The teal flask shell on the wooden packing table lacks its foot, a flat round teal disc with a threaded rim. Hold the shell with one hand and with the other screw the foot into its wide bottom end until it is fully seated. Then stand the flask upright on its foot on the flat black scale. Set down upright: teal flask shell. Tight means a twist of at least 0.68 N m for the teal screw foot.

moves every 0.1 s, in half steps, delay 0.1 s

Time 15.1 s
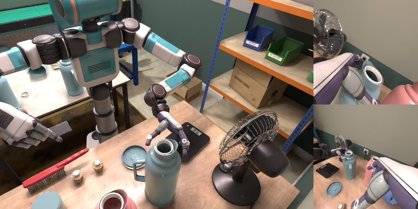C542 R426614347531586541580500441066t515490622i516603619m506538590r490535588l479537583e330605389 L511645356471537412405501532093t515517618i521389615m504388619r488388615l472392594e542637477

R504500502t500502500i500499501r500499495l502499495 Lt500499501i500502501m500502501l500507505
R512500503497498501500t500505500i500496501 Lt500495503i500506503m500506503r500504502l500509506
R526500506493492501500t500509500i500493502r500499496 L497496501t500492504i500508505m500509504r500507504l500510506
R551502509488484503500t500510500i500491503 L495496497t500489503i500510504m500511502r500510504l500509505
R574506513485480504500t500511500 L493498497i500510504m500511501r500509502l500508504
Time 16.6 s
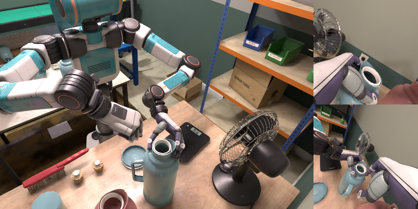C542 R485622352503599511600497495022t515519622i515576623m506537587r491532579l482532570e381599369 L510645354471538412405501532069t515502622i521421623m504414623r488408619l472408603e541637475

R569530513490486502500t501515495i502479496m500498497r500499496l500499498 Lt501469498i499511499m500509499r500504500l500501500
R569532513490488502500t500501500i500499500m500499500r500500499l500500501 L500498504t502451491i499521496m500514497r500507501l500502501
R563528512491490500500t500500501 Lt503450489i499527495m500516497r500508500
R552522511491490500500t499495502r500500501 L498498504t503449486i499530493m500520496r501509500l500499500
R534516507 Li499530493l500501500
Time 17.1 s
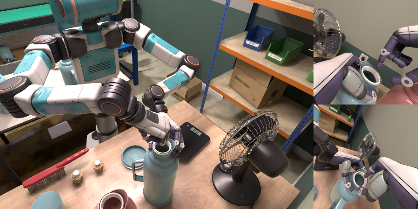C542 R504630354501600503600499507015t515523622i515571623m506536587r491532578l482532570e400601370 L510645355471538412405501532061t516496623i521422623m504416623r487410619l472409604e541638475

R522510506496496500500 Lt502451486r501509500l500502501
R509502504 Ll500501500
hold
L499500502l500501500
L499500502
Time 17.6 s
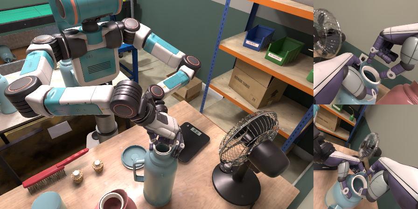C542 R509632355500600500600500510017t515523622i515572623m506536587r491532579l482532570e407602371 L510645354471537412405501532059t517494623i520423623m504417623r488411619l472410604e541638475

hold
Lt500452485l500498499
Lt499462492i500523496m500514498r500506500
Lt499487499i500508499m500505499r500502500l500499500
Lt500501500i500499500m500499500r500499500l500501501
hold
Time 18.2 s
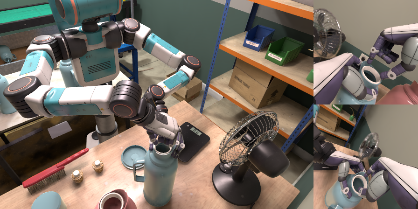C542 R509632355500600500600500510017t515523622i515572623m506536587r491532579l482532570e406602371 L510645354471537412405501532061t518496623i521422623m504417623r487411619l472409604e541638475

Li500499500m500499500r500499500l500501500
Lt499499500r500499500l500498499
R498498504 Lt499500500i499498500m500497500r500497500l499496498
R497500501 Lt498501499i499492500m500493500r500494500l500496498
Lt497503499i500485499m500489500r500490500l499491495
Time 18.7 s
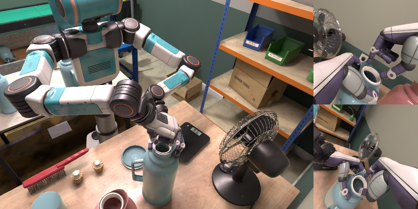C542 R509632355500600500600500510017t515523622i515572623m506536587r491532579l482532570e406602371 L510645354471538412405501532069t518500623i521419623m504414623r487408619l472408603e541638475

Lt497505498i501485498m500488500l500489494
Lt497505499i501491499m500494500
Lt499501499m500499500r500498500
Lt500498500r501500500l500499500
Lr500501500l500501501
Lr500503500l500502501
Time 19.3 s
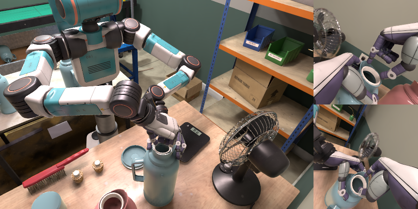C542 R509633355500600500600500509017t515523622i515572623m506536587r491532579l482532570e406602371 L510645354471538412405501532085t514504621i521403621m504403623r487398619l472396597e541638475

Ll500502501
Lr500503500l500502501
R497498505 Ll500502501
L500498504l500503502
L501500503l500503502
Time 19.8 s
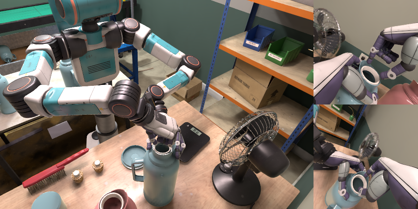C542 R508632355500600500600500509017t515523622i515572623m506536587r491532579l482532570e406602371 L509645354471537412405501532084t515502621i521403621m504403623r488402619l472399598e541638475

R498504504
R496510503
R496514503 Ll500501501
R496514503
R496510503 Ll500502501
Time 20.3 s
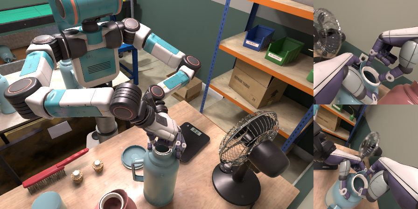C542 R508635355500600500600500510017t515523622i515572623m506536587r491532579l482532570e406603371 L510645354471538412405501532084t515502621i521403621m504403623r488403619l472402600e541638475

R495508502
R496510503
R497512501t500499500
hold
R498514504t500499501 L499498502
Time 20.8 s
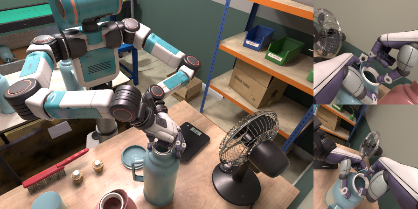C542 R508636354500600500600500510016t515523622i515572623m506536587r491532579l482532570e406604371 L510645355471538412405501532084t515502621i521403621m504403623r488403619l472404601e541638475

hold
Re510502502
R497514501t501498501 L498498499
hold
Rt501498501
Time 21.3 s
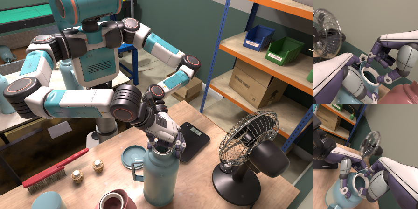C542 R508636355500600499600500509016t515523622i515572623m506536587r491532579l482532570e406602371 L510645355471537412405501532084t515502621i521403621m504403623r488403619l472404601e541638475

hold
R498516504502500501500
R500518504501500503500 L501500503
R500522504500500504500t500497502
R498524504500500504500
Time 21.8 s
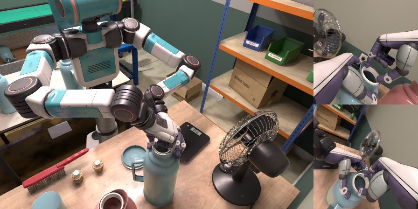C542 R508636354498600500600502509016t515523621i515572623m506536587r491532579l482532570e406602371 L510645355471538412405501532084t515502621i521403621m504403623r488403619l472404601e541638475

R498528504500498504500
R496530503500498504500t501496502
R497532501500500504500t501495502 L501500498
R499532502t501494502 L501500498
hold
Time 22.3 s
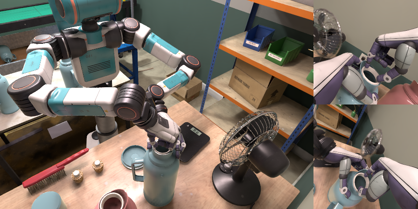C542 R508636355494600499599506509016t515524622i515572623m506536587r491532579l482532570e409601372 L510645355471537412405501532084t515502621i521403621m504403623r488403619l472404601e541638475

Rt501495502
Rt501495502
Rt501495502 L500500500
hold
hold
R495526502t502492501i500504499 L499500497t500496501i500503501m500504500r500504500l500502501
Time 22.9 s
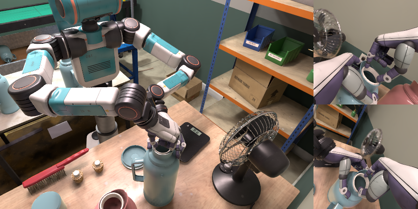C542 R509636355494600499599506509016t515523622i515572623m506536587r491532579l482532570e409601372 L510645355471537412405501532084t515502621i521403621m504403623r488403619l472404601e541638475

R495518502t502487501i500509499 Lt500493500i500507501m500507500r500507500l500505502
R494500504t502482501i500515499 Lt500490500i500510502m500510500r500510500l500508503
R491480505t502477500i500519499 L500498500t500501500i500510501m500511500r500511500l500509503
R479460501502502496500t499488499i500522498 L498498499i500509500m500511500r500501500
R462448500504506497500i501522496 Li500510500m500499500l500495498
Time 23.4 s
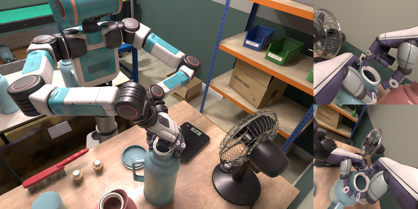C542 R508635355494600500599506509038t517506623i515582622m506536587r491532579l482532570e409601372 L510645354471538412405501532071t515498622i521413623m504413623r487408619l472411604e541638475

R435446496508512497500t498498500i500509498 L495498502i500510500
R412452494512516494500i500499500 Li500506500
R392458489514520493500i500494502e406498489 Lt500497501i500501500m500502500r500501500l499496498
R383460489516522494500i500496501e398498496 L497498505t500492501i500502500m500504500r500502500l499496499
R380466487519526493500e400506501 Lt500489501i500504500m500505500l499492496
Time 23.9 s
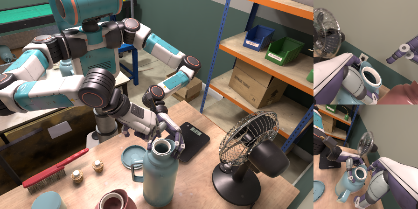C542 R489622353499600508600502497051t514500622i515597620m506536587r491532579l482532570e388597369 L510645354471538412405501532070t515502622i521422623m504413623r487408619l472406602e541638475

R379478485523530493500e396516509 L501500503r500503500l500493496
R374486485527534490500e392520518 Lt501490500i500508500m500504500l500499499
R374488487527534490500e391520528 Ll501500500
R374488487527534490500 Lt500490500r500503501l500499500e499494493
R376488486528536491500 Ll500497498
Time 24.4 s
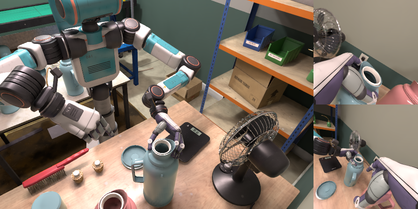C542 R455616350513595527595497468051t514500622i515595621m506536587r491532579l482532570e354601374 L510645354471537412405501532066t515500623i522422623m504416623r487410619l472400599e541638475

R386490488526532492500 Li499506499l500499499
R402494491520526494500 Lr500501500
R432496494513520495500
R459496498508512497500 Ll500498499
R480498500504504500500
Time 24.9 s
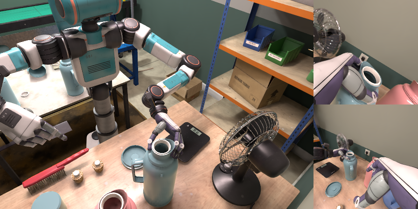C542 R428614347529587540582499442051t514500622i515595621m506536587r491532579l482532570e331604387 L509645354471538412405501532065t515499623i521422623m504417623r487410620l472398598e541637475

hold
R499500502500500500500 Ll500501501
hold
hold
L500494504
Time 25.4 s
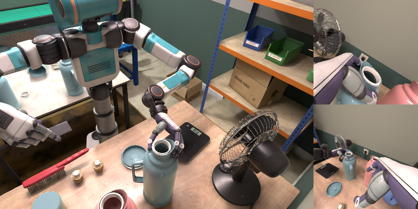C542 R426614347531586541580500441051t514500622i515595621m506536587r491532579l482532570e330604389 L510645354471538412405501532065t515499623i521422623m504417623r487410619l472397597e541637475

L497488505t499491500l500501501
L496478509
L492468512
L488462521500504500500
L481462531500512500500
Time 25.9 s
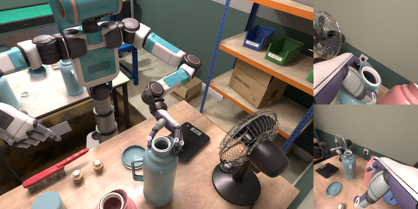C542 R426614346531586541580500441051t514500622i515595621m506536587r491532579l482532570e330604389 L509641355471538412405501532065t514499622i521422623m504417623r487410619l472398598e541636475

L473466543500518500500e519478529
L464472552500524500500e520476536
L459476558500530500500t502491500e522478548
L458482562500534500500e518480551
L457488564500532500500e517482552
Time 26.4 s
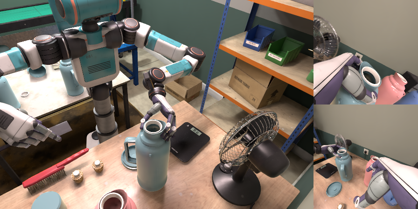C542 R426614346531586541580500441051t514500622i515595621m506536587r491532579l482532570e330604389 L501633367455538419413501549064t514499622i521422623m504417623r487410619l472398598e547630485

L454496565500530500500e515486552
R498498504 L454502565500530500500e509488546
L456508561500528500500e509492546
L461510555500524500500e506494538
L467512546500518500500e502498528
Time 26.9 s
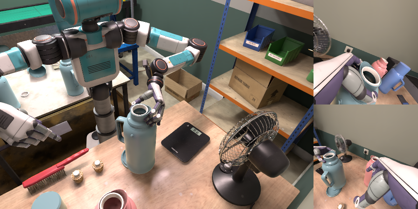C542 R426614347531586541580500441051t514500622i515595621m506536587r491532579l482532570e330604389 L488633385434538435430501572064t514499623i521422623m504417623r487410619l472398598e551626500

L475510535500512500500
L482508525
L491506515
L494504508
hold
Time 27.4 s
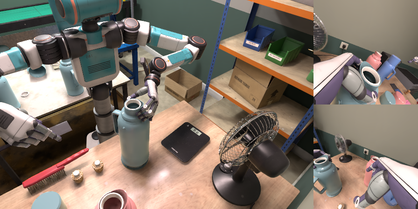C542 R426614347531586541580500441051t514500622i515595621m506536587r491532579l482532570e330604389 L482636393428538442437501578064t515499623i521422623m504417623r487410619l472398598e551627506

hold
hold
hold
L497500505
L495504506
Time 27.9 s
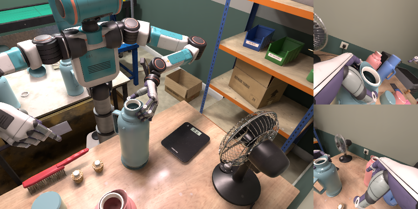C542 R426614347531586541580500441051t514500622i515595621m506536587r491532579l482532570e330604389 L482636394428538442437501578064t515499623i521422623m504417623r487410619l472398598e551627506

L495506506
L495506506
L497508505
L499508502
L498506499
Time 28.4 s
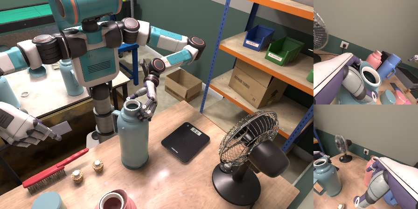C542 R426613347531586541580500441051t514500622i515595621m506536587r491532579l482532570e330604389 L481638395428538442437501578064t515499623i521422623m504417623r487410619l472398598e551628507

L497504501
hold
hold
L498502504502500501500t499493500i500505500m499502499
Lt499495500i500504500
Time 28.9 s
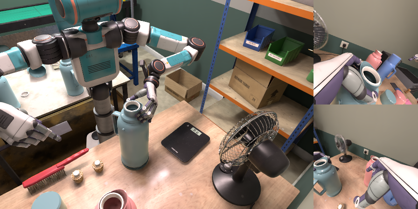C542 R426614347531586541580500441051t514500622i515595621m506536587r491532579l482532570e330604389 L482639394428538442437501578064t516499623i521422623m505417623r487410619l472398598e551629506

L498498504t500496500
R498498504 Li500503500m500501500
L498500504t501497500r500501500
L498502504
L498506504
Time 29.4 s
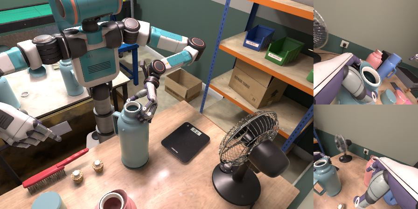C542 R426614346531586541580500441051t514500622i515595621m506536587r491532579l482532570e329604389 L482639394428538442437500578065t514499623i521422623m504416623r487410619l472398598e551629507

R499498502 L499508502t501498500
L497508501
R498498504 L498504504
L498502504
hold
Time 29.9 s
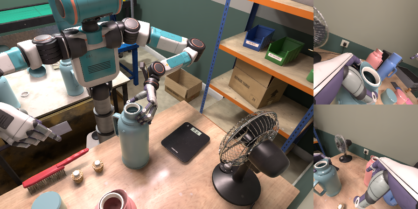C542 R426614347531586541580500441051t514500622i515595621m506536587r491532579l482532570e330604389 L481642394428538442437500578066t514500623i521422623m504416623r487409619l472398598e550631507

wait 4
L496498503
hold
hold
R499498502
hold
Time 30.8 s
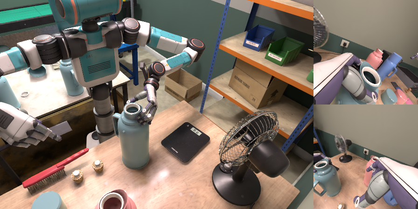C542 R426614347531586541580500441051t514500622i515595621m506536587r491532579l482532570e330604389 L481642394428538442437500578066t514500623i521422623m504416623r487409619l472398598e550631507

hold
L496500503
L496502503
hold
L498502504
hold
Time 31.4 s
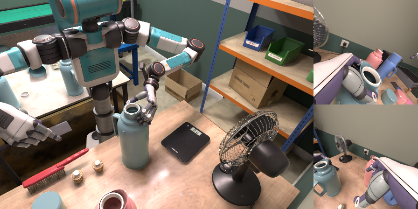C542 R426613347531586541580500441051t514500622i515595621m506536587r491532579l482532570e330604388 L481642394428538442437501578066t515500623i521422623m504416623r487409619l472398598e550631507

hold
hold
hold
Lt500493500i500505500m500502500
L497496501t500492500
L497494501i500506500
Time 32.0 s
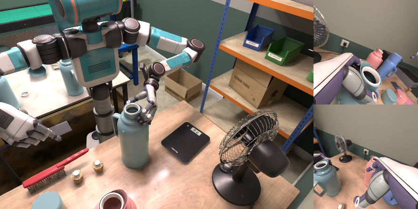C542 R426613347531586541580500441051t514500622i515595621m506536587r491532579l482532570e330604388 L481642395428538442437500578066t515500623i521422623m504416623r487409619l472398598e550631507

L499490502
L498484504
L498482504
L496482503
L496484503
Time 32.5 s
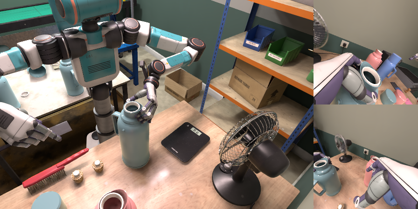C542 R426613347531586541580500441051t514500622i515595621m506536587r491532579l482532570e330604388 L481639394428538442437500578066t514500623i521422623m504416623r487409619l472398598e550630506

hold
hold
hold
L499498502
hold
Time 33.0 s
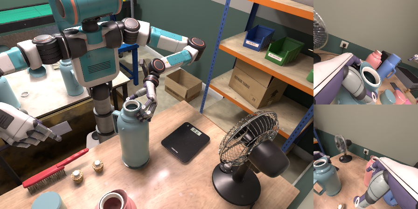C542 R426613346531586541580500441051t514500622i515595621m506536587r491532579l482532570e330604388 L481638394428538442437500578065t514499622i521422623m504416623r487409619l472398598e551629506

L501498503t502493500r500502500
L501498503
L499498502
hold
hold
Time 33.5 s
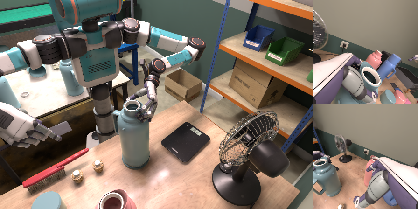C542 R426613346531586541580500441051t514500622i515595621m506536587r491532579l482532570e330604388 L482638394428538442437500578065t515499623i521422623m504416623r487410619l472398598e551629506

L497500501500508500500e504484495
L500500500500516500500t501495500i500504500
L501500498500518500500t501496500m500501500
L500500500500518500500i500503500
L499502502500514500500t501497500
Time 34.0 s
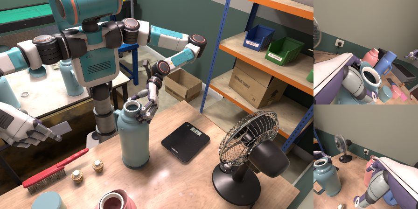C542 R426613346531586541580500441051t514500622i515595621m506536587r491532579l482532570e330605388 L481638394422538450447500585065t515499623i521422623m504416623r487410619l472398598e552625507

L499504502500510500500
L499506502
L498508504t500497500
L497512501
L497510501
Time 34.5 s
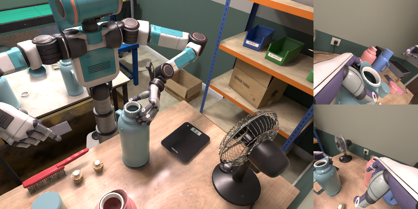C542 R426613347531586541580500441051t514500622i515595621m506536587r491532579l482532570e330605388 L482640394419538455452500588066t515500623i521422623m504416623r487410619l472398598e552622507

L496510503
L497508505
L501508507
L504508506
hold
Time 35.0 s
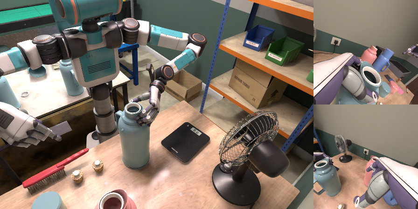C542 R426613347531586541580500441051t514500622i515595621m506536587r491532579l482532570e330605388 L482642394419538455452501588066t516500623i521422623m504416623r487410619l472398598e552624508

Lt498497500
hold
hold
L497506505502492501500t497493500i499505500
L499504506502484501500t497492500
L501504507502480501500
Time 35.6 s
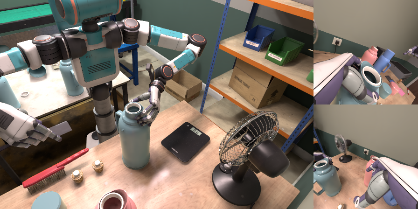C542 R426614346531586541580500441051t514500622i515595621m506536587r491532579l482532570e330605388 L483642394421538452449501586067t516501623i521421623m505416623r488409619l472398598e551625509

L498502508502478501500
L496502505502478501500m499502500
L496498503500480500500
L496490503500486500500
L496484503500492500500
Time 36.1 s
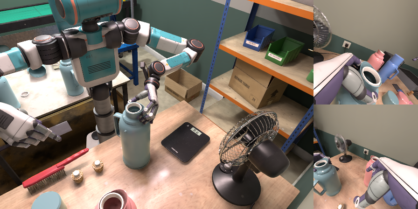C542 R426614346531586541580500441051t514500622i515595621m506536587r491532579l482532570e330605388 L483641395431538439434501575066t514500622i521421623m504416623r487409619l472398598e550632508

L496478503
L496480503
L496486503
Lt502493500
hold
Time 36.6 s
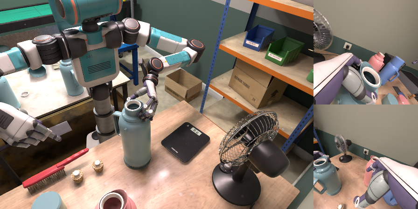C542 R426613346531586541580500441051t514500622i515595621m506536587r491532579l482532570e330605388 L483637395432538437432501574066t513500622i520422623m504416623r487409619l472398598e550631506

hold
hold
hold
L497498505
L499498506
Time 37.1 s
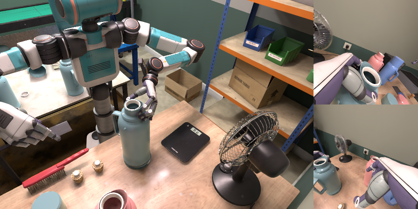C542 R426613347531586541580500440051t514500622i515595621m506536587r491532579l482532570e329605389 L482637395432538437432501574066t514499622i520422623m504416623r487409619l472398598e550631506

L500498504
hold
hold
hold
L500496500
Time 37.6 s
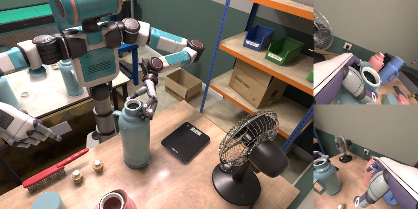C542 R426613346531586541580500441051t514500622i515595621m506536587r491532579l482532570e330605388 L482637395432538437432501573065t514499622i520422623m504416623r487409619l472398598e550631506

L501490498
R496498505 L503482495e504482486
L506478487500502500500
L515478478500504500500
L522478468500506500500
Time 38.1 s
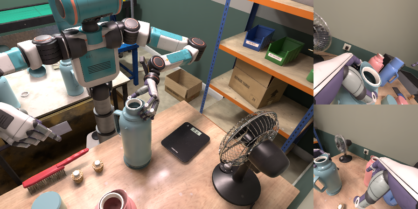C542 R426614346531586541580500441051t514500622i515595621m506536587r491532579l482532570e330605388 L484634392431538438433501574065t514499622i520422623m504416623r487409619l472398598e551628505

R498498504 L527480462500506500500
L531484457500508500500
L525490461500510500500
L514496476500510500500
R496498505 L500500500500510500500t502494500i501505499r500502500
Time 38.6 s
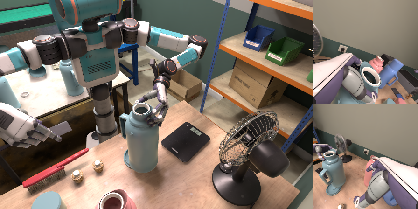C542 R426614346531586541580500441051t514500622i515595621m506536587r491532579l482532570e330605388 L491630381427538444439500579065t514499622i520422623m504416623r487409619l472398598e551623501

L485504522500510500500
L475510539500510500500e503494517
L467516546500510500500e503498521
L469516543500508500500
R501498503 L474516536500506500500
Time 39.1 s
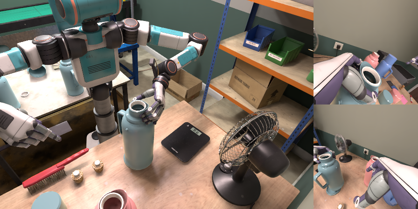C542 R426614346531586541580500441051t514500622i515595621m506536587r491532579l482532570e330605389 L486633389422538451447500585065t515499623i521422623m504416623r487410619l472398598e552621505

L482514529
L486510520500502500500
R498498504 L493506510
R499500502 L497506505
hold
